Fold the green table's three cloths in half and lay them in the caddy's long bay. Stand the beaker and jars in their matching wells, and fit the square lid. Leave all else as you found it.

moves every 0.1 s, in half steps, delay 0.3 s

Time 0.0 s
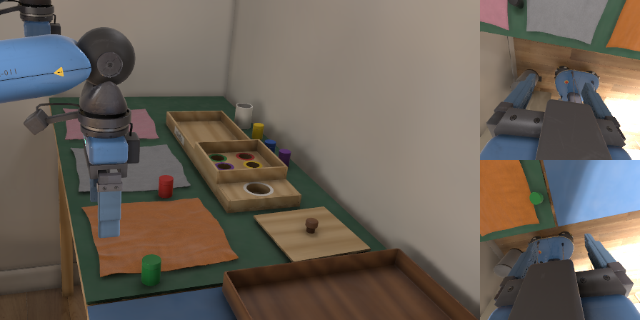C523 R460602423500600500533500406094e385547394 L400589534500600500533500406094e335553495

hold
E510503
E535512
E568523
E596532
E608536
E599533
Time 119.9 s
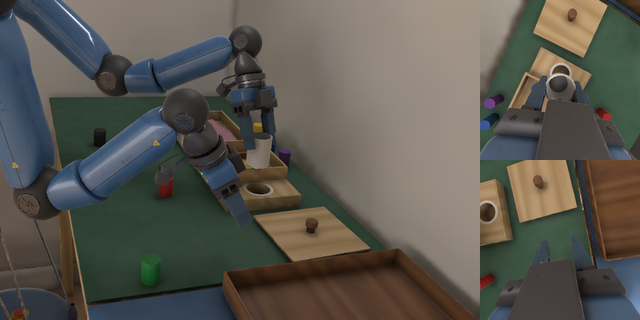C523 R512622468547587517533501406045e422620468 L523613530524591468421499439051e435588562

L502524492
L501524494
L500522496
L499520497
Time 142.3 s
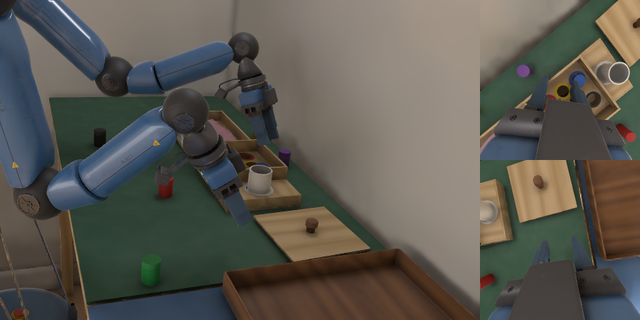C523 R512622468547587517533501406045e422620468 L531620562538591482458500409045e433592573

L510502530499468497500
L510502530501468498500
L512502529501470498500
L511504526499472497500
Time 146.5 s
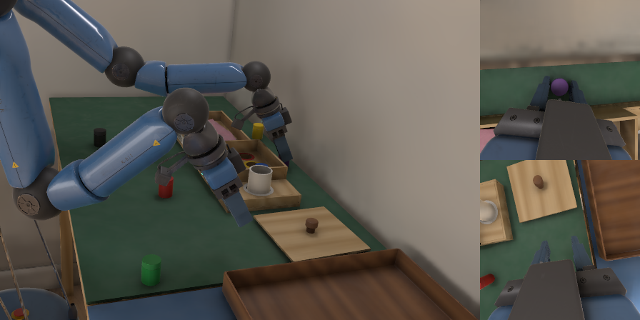C523 R512622468547587517533501406045e422620468 L545636579545589505512500401038e438586574

L500500500500500500496
L500498500500500500496
hold
L500500500500500500496
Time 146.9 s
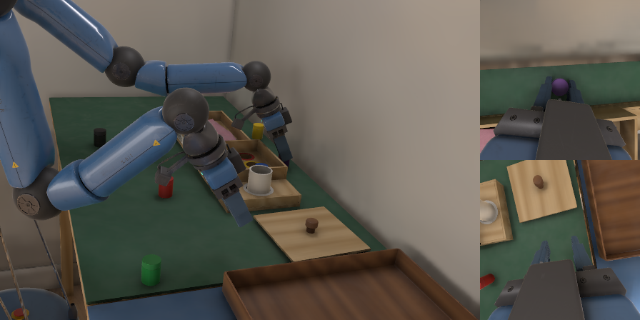C523 R512622468547587517533501406045e422620468 L545636579545589506512500401031e438586574

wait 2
L498490499
L497480501500502500500
L500472500
L500468500500502500500
L500464500500504500500
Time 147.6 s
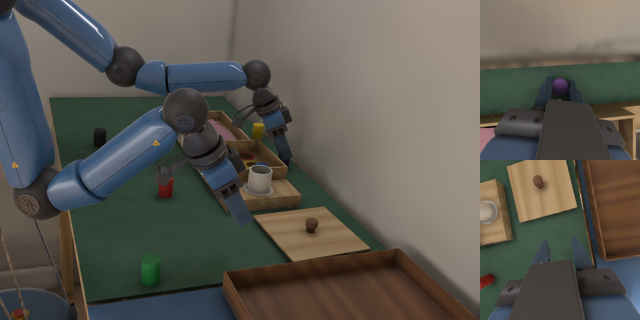C523 R512622468547587517533501406045e422620468 L545634579545589505512500401031e438586575

L500464500499506502500
L498462499499508502500
L496458498500510500500
L492462494500514500500
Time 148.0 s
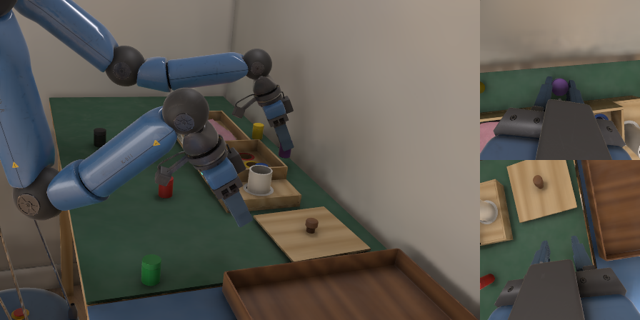C523 R512622468547587517533501406045e422620468 L545628579545589504510500400031e439585575

L488470492500518500500
L485484490500520500500
L481494488500520500500
L475498483500522500500
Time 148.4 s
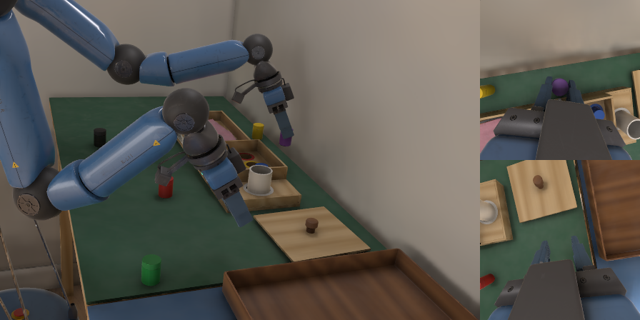C523 R512622468547587517533501406045e422620468 L543619578545589499498500400031e439585576

L466498478500526500500
L460498473498528499500
L455500470498530499500
L451500468500532500500
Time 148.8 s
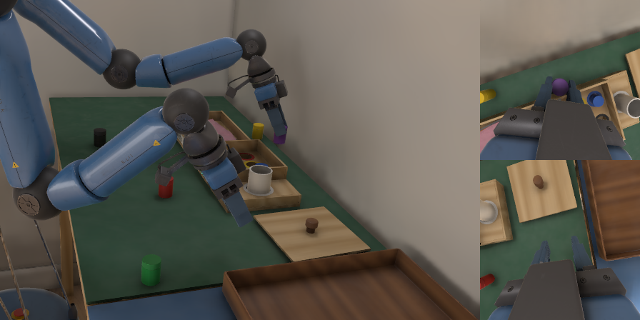C523 R512622468547587517533501406045e422620468 L538618574544589491481500402031e435590576

L450498466499532502500
L448498465499530502500
L448500465500532500500
L448500465500532500500
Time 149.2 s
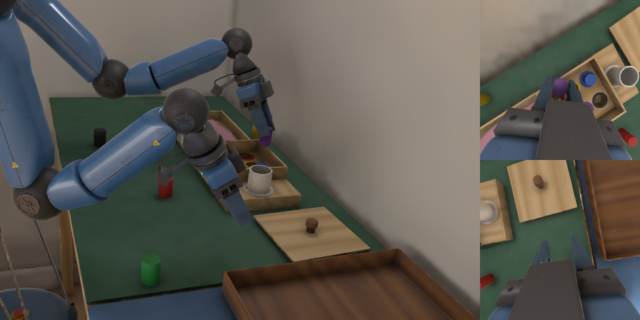C523 R512622468547587517533501406045e422620468 L527618567541589480458499409031e429596576

L449498467500528500500
L453498469500526500500
L456500471499526502500
L463500475499522502500
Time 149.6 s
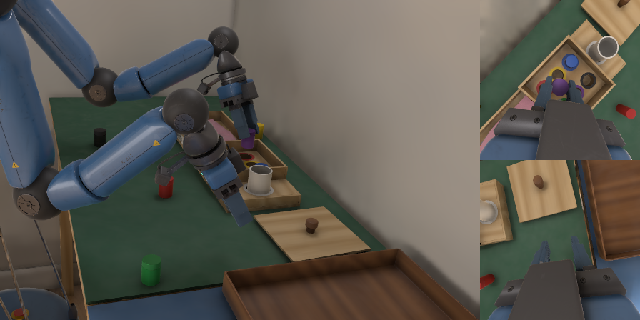C523 R512622468547587517533501406045e422620468 L517618560536589473440500420031e425600575

L472500481500518500500
L478500486500514500500
L485500490500510500500
L492504494500508500500
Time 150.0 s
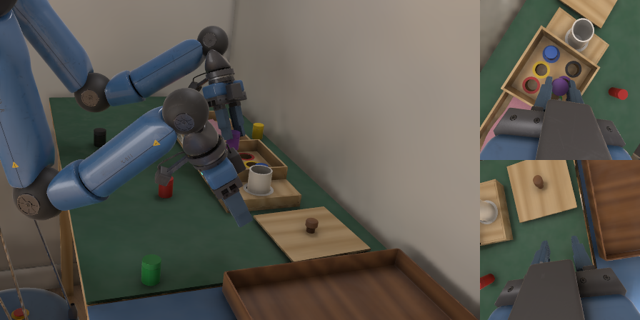C523 R512622468547587517533501406045e422620468 L507618554530589466426500433031e420604574

L497510496
L500518500500504500500
L500522500
L498524499500502500500
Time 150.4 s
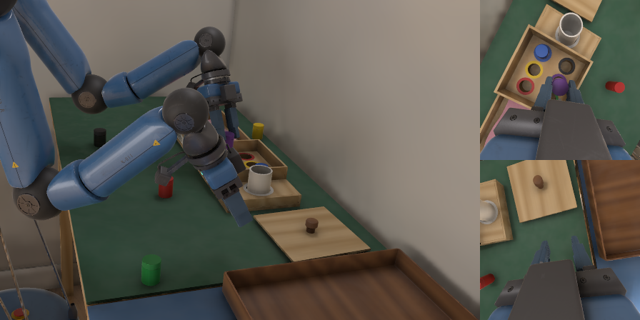C523 R512622468547587517533501406045e422620468 L505619552528589464422500438031e419605573

L498522499
L498516499
L500512500
L500512500
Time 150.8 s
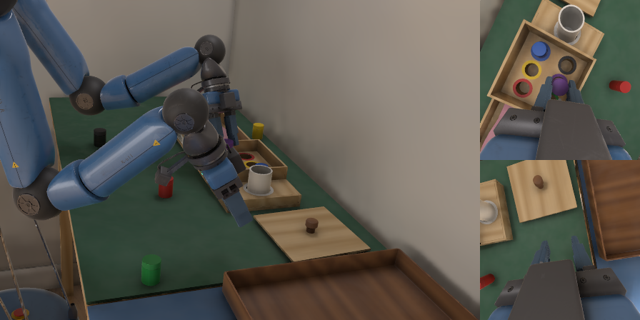C523 R512622468547587517533501406045e422620468 L505624552527589464421499439031e417606573

L500510500
L500508500
L500504500
L500502500
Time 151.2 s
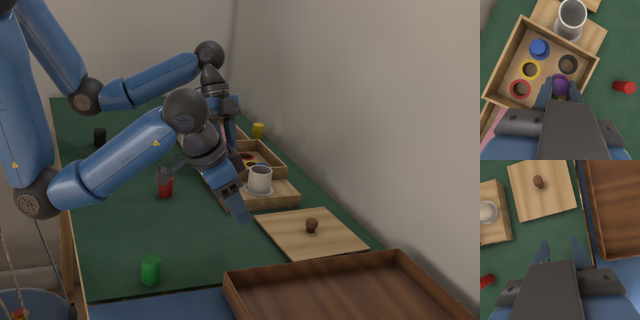C523 R512622468547587517533501406045e422620468 L505627552527589464421499439031e416607573

hold
hold
hold
L498500499
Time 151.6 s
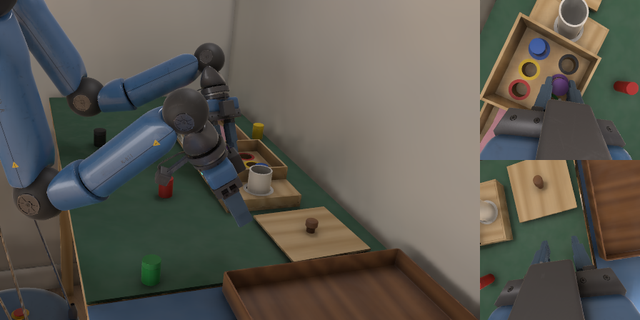C523 R512622468547587517533501406045e422620468 L505628552527589464421500439031e416607573

L496500498
L498502499
L498504499
L498508499
L500510500
L500508500
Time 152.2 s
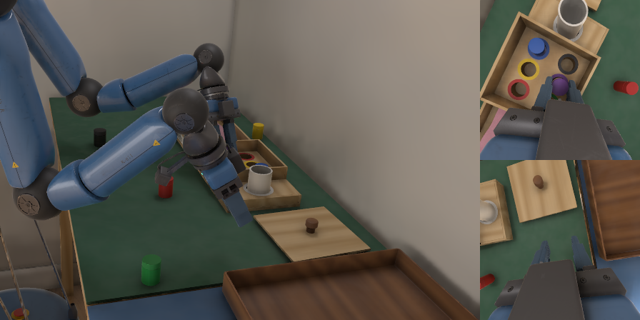C523 R512622468547587517533501406045e422620468 L505628552527589464421500439031e415607573

L500506500
L500504500
hold
hold
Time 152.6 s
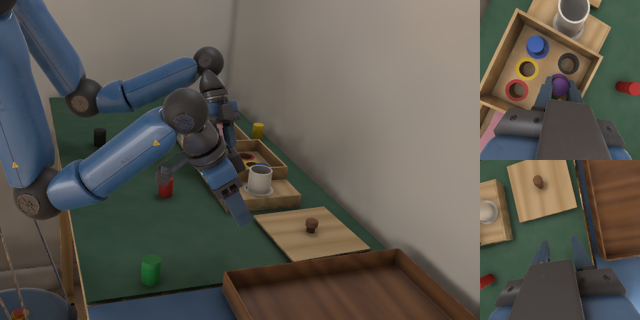C523 R512622468547587517533501406045e422620468 L505630552527589464421499439031e415608573

hold
L500502500
L500504500
L500508500
L498510499
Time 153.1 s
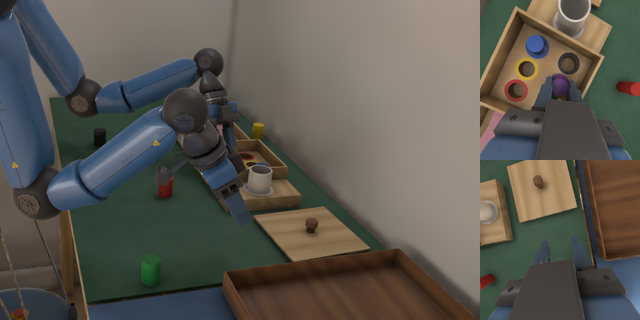C523 R512622468547587517533501406045e422620468 L505631552527589464421500439031e414608573

L498510499
L500508500
L500506500
L500506500
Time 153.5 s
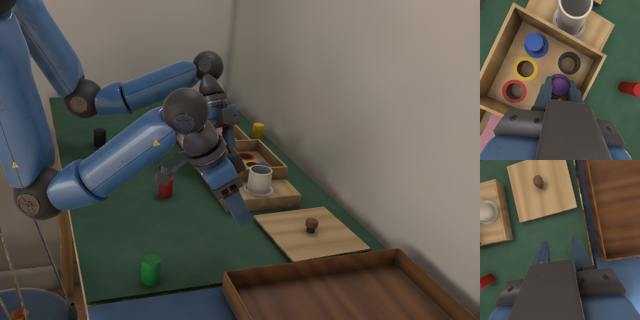C523 R512622468547587517533501406045e422620468 L505633552527589464421500439031e414608573

hold
hold
L499500502500500500510
L499498502500500500509
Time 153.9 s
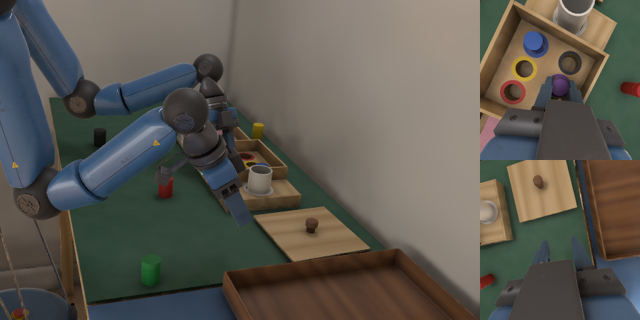C523 R512622468547586517533501406045e422620468 L505634552527589464421500439031e413609573

hold
hold
hold
hold
hold
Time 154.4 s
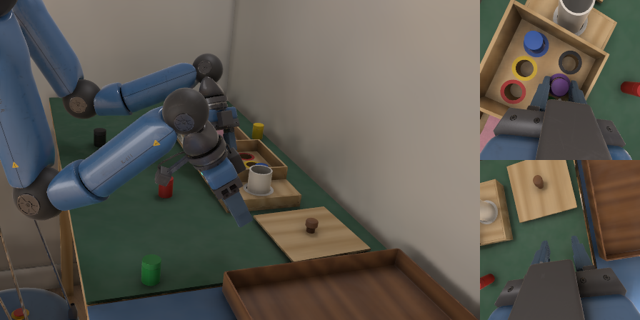C523 R512622468547587517533501406045e422620468 L505634552527589464421500439040e413609573

L500492500
L500484500
L500478500
L500476500
L499476502
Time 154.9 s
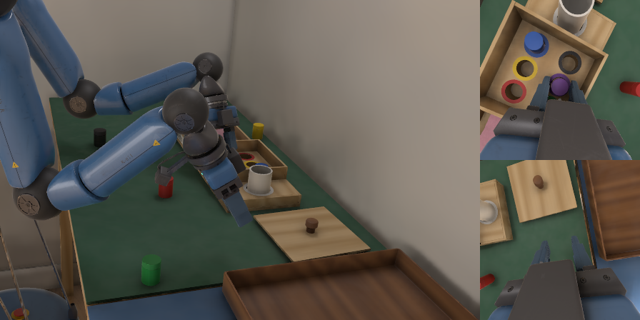C523 R512622468547587517533501406045e422620468 L505632552527589464421500439040e414608573

L499474502
L497474501
L499478502
L499480502
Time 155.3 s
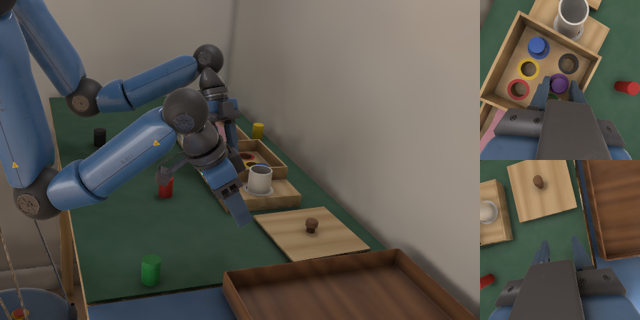C523 R512622468547587517533501406045e422620468 L505628552528589464421500439040e415608573

L499482502
L502488505500498500500
L503490513500496500500
L505492521499492502500
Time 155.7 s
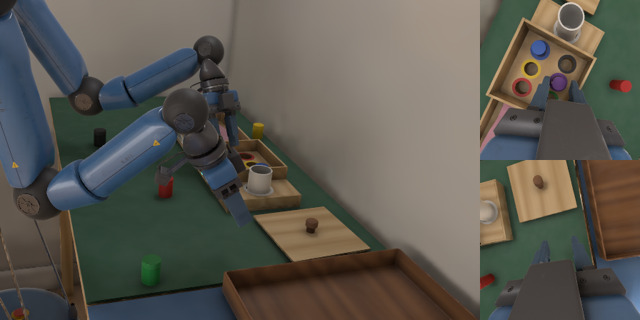C523 R512622468547587517533501406045e422620468 L504623553528589464421500439040e417606574

L511492528501486503503
L513492536502482501500
L515494541502480501500
L517494547502478501500
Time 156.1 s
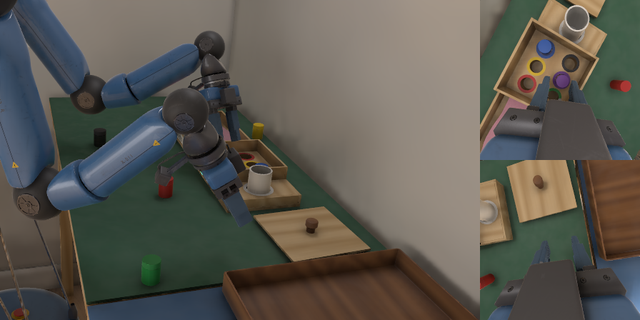C523 R512622468547586517533501406045e422620468 L506621556529589465424499435040e418606575

L518494549502476501500
L518494552502474501500
L518494554502474501500
L518496554502474501503
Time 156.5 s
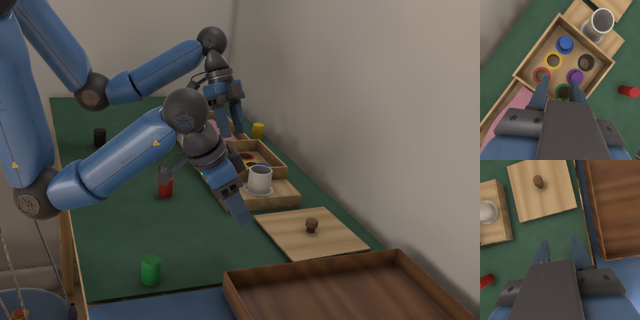C523 R512622468547586517533501406045e422620468 L510619567533590472437499422043e420604578

L517498556500472500500
L516498553500474500500
L515498550502474501500
L513498549502474501500
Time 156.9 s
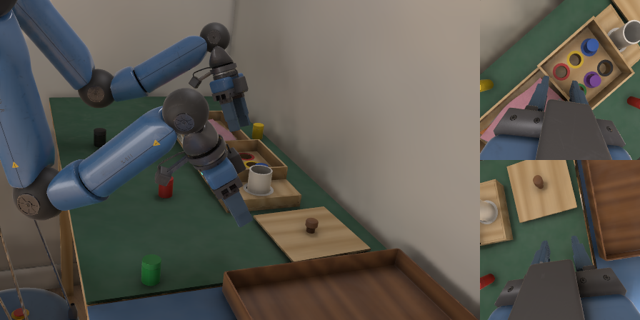C523 R512622468547586517533501406045e422620468 L514619579538590480454499411043e421603581

L513500549500474500500
L513500554500472500500
L512502556502468501500
L511504557502466501500
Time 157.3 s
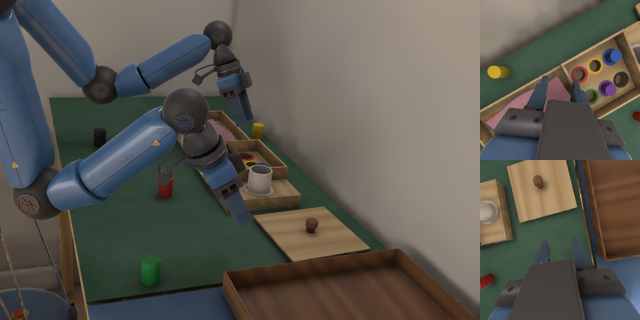C523 R512622468547586517533501406045e422620468 L517619590540591488473499404046e423601584

L511504557500466500500
L510502559499468502500
L510504559499468502500
L510504555500470500500
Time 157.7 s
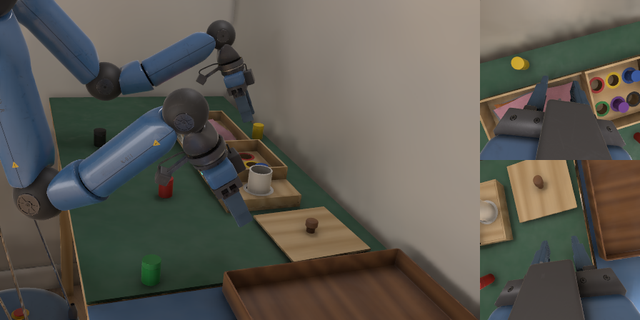C523 R512622468547586517533501406045e422620468 L519619602541591498495500400046e424600586

L510504550502472501500
L509506545502476501500
L507506539500480500500
L506506532500486500500
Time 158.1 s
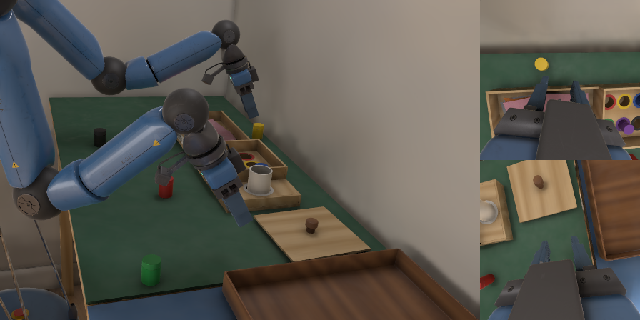C523 R512622468547587517533501406045e422620468 L522620614540591507518499402046e426597590

L505508525500490500500
L504510518
L505512512
L505512507
